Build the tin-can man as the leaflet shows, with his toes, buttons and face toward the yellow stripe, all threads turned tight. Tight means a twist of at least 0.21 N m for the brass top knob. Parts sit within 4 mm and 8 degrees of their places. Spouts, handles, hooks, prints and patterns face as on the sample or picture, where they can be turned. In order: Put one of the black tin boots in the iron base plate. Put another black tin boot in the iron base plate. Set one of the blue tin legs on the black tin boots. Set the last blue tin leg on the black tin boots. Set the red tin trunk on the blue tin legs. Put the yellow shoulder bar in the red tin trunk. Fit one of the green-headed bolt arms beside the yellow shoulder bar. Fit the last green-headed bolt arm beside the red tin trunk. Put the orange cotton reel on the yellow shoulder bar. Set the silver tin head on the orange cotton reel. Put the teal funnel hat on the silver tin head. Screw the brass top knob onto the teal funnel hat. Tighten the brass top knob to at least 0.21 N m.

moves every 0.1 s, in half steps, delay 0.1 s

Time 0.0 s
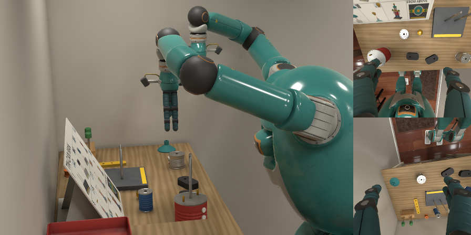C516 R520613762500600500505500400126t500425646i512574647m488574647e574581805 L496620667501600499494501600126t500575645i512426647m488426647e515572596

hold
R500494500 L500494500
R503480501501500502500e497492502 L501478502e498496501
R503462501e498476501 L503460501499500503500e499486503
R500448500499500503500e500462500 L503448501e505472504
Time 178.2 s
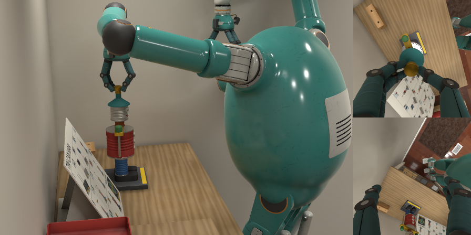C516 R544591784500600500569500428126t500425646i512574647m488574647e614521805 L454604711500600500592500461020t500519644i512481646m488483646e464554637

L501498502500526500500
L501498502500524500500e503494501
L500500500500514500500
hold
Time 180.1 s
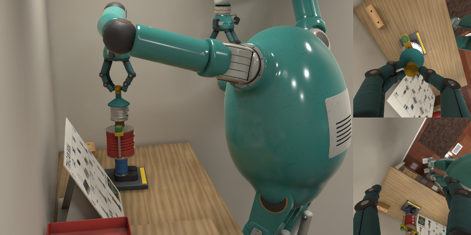C516 R544591784500600500569500428126t500425646i512574647m488574647e614521805 L454604711500600500595500470022t500520644i512480646m488481646e464553637

Lt500487495i500511497m500512497
Lt500485494i500512496m500513496
L500500500500510500500
L500500500500520500500t500484494i500513496m500514495
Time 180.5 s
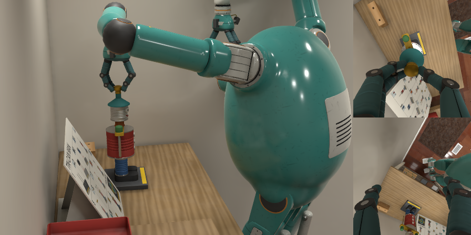C516 R544591784500600500569500428126t500425646i512574647m488574647e614521805 L454604711500600500595500470020t500519644i512481646m488482646e464553637

L500500500500522500500
L500500500500522500500t500481492i500515495m500515494
L501500502501524502500t500479491i500517494m500517494
L501500502501524502500i500518494
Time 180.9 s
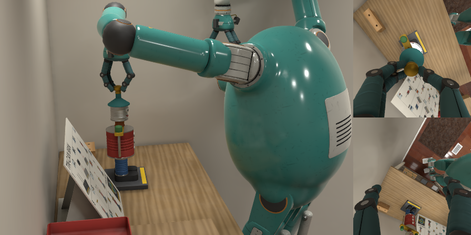C516 R544591784500600500569500428126t500425646i512574647m488574647e614521805 L454604711500600500589500455020t500519644i512481646m488483646e464554637

L500500500500516500500
Li500518493
hold
L503500501
L503500501500500500500
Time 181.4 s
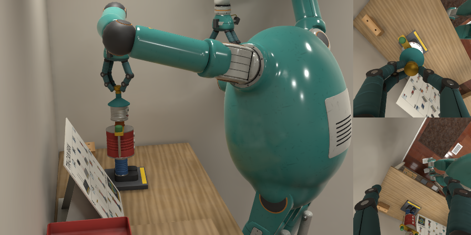C516 R544591784500600500569500428126t500425646i512574647m488574647e614521805 L454604711500600500585500447019t500519644i512480646m488484646e464554637

L501500502500492500500
L501500502500484500500
L501500502500482500500
L500500500500482500500
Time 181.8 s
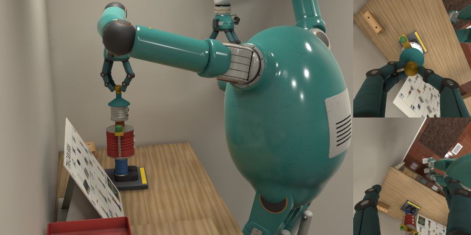C516 R544591784500600500569500428126t500425646i512574647m488574647e614521805 L454604711500600500590500456019t500519644i512481646m488484646e464554637

L500500500500488500500t500485494i500513496m500510496
Lt500487495i500512496m500509497
Lt500484494i500514496m500511496
Lt500482492i500516494m500514494
Lt500479491i500518494m500516494
Lt500480491i500518493
Lm500515494
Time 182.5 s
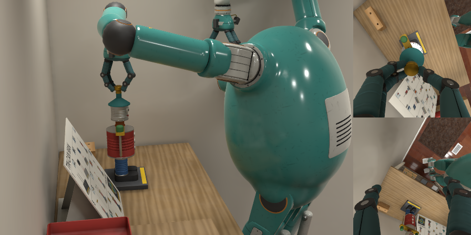C516 R544591784500600500569500428126t500425646i512574647m488574647e614521805 L454604711500600500592500461021t500520645i512480646m488484646e464554637

hold
Lt500485494i500513496m500511496
Lt500495498i500505499m500504499
Lt500501500i500499500m500499500
Lt500502500i500498500m500498500
Lt500503500i500497500m500497500
hold
Li500498500m500498500
Lt500499500i500499500
Lt500499500
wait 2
L500488500t500508500i500493500m500490500
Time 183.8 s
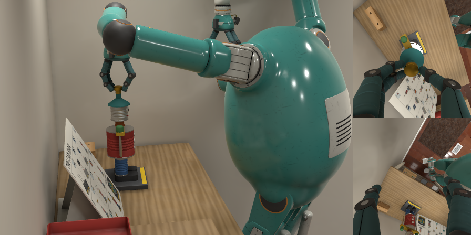C516 R544591784500600500569500428126t500425646i512574647m488574647e614521805 L454604711500600500592500461027t500522645i512477646m488480646e464554637

L500476500t500511501i500491500m500488500
L502466496i500491500
L507462488m500494500
L515472475t500503500e511482478
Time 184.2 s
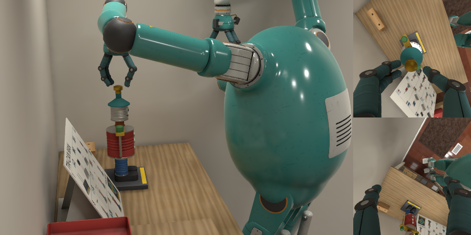C516 R544591784500600500569500428126t500425646i512574647m488574647e614521805 L455598710500600500592500461047t500533645i512468647m488468646e465552637

L523486463
L534496443
L542498427
L552504413
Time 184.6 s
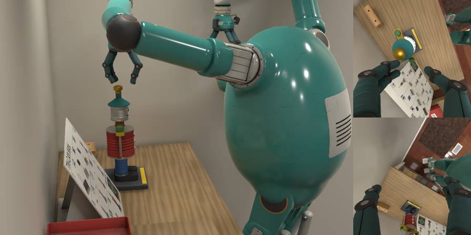C516 R544591784500600500569500428126t500425646i512574647m488574647e614521805 L462596699499600500592501461049t500534645i512467647m488468646e470550625

L556506408
L550504417
L540502434
L528502452
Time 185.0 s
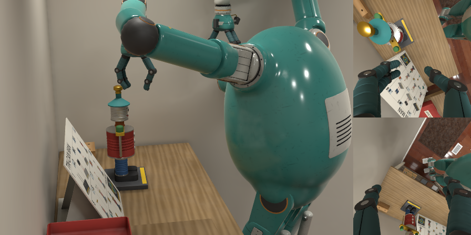C516 R544591784500600500569500428126t500425646i512574647m488574647e614521805 L472597682499600501592501461049t500534645i512467647m488468646e479550611

L517502472
L508500487
hold
hold
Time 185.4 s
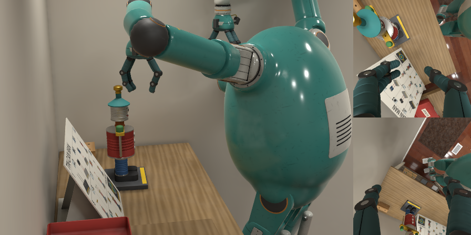C516 R544591784500600500569500428126t500425646i512574647m488574647e614521805 L475597677500600500592500461049t500534645i512467647m488468646e485550604

hold
hold
hold
hold
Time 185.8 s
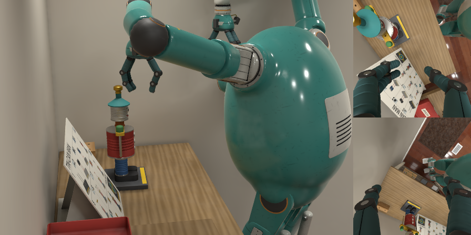C516 R544591784500600500569500428126t500425646i512574647m488574647e614521805 L475597677500600500592500461049t500534645i512467647m488468646e485550604

hold
hold
hold
hold
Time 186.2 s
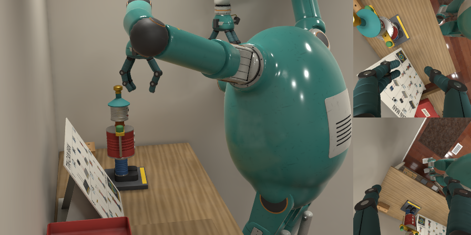C516 R544591784500600500569500428126t500425646i512574647m488574647e614521805 L475597677500600500592500461049t500534645i512467647m488468646e485550604

done
